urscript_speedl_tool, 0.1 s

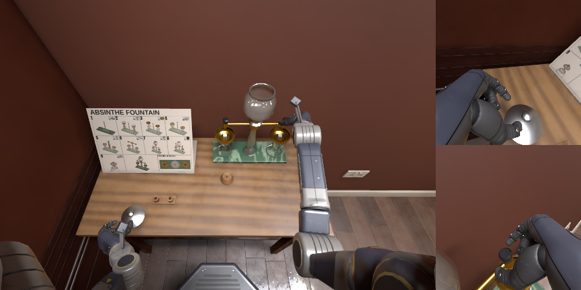R 272 590 552, -36 70 62, 87 1 50, 25, tips 15 19 124, 15 75 126, 6 44 74, -10 40 66, -21 39 59. L -340 745 197, 0 71 70, 100 0 0, 25, tips 16 -19 124, 15 -75 126, 6 -44 74, -10 -40 66, -22 -39 60. Base. Head 0 54. Camera 835, 0 81 59, 100 0 0

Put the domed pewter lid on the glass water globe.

speedl(in_tool([-0.017, -0.010, -0.088, 0.00, 0.00, 0.00]), a=5) # right
rq_move(178) # right
set_thumb([-0.001, -0.041, 0.000]) # right
set_index([-0.010, 0.040, 0.000]) # right
set_middle([0.000, 0.000, 0.000]) # right
set_ring([0.000, 0.000, 0.000]) # right
set_little([0.000, 0.000, 0.000]) # right
speedl(in_tool([0.000, -0.001, 0.071, 0.00, 0.00, 0.00]), a=5) # left
rq_move(189) # left
set_thumb([0.000, 0.000, 0.000]) # left
set_index([0.000, 0.000, 0.000]) # left
set_middle([0.000, 0.000, 0.000]) # left
set_ring([0.000, 0.000, 0.000]) # left
set_little([0.000, 0.000, 0.000]) # left
set_base([0.000, 0.000, 0.00])
set_head([0.00, 0.00])
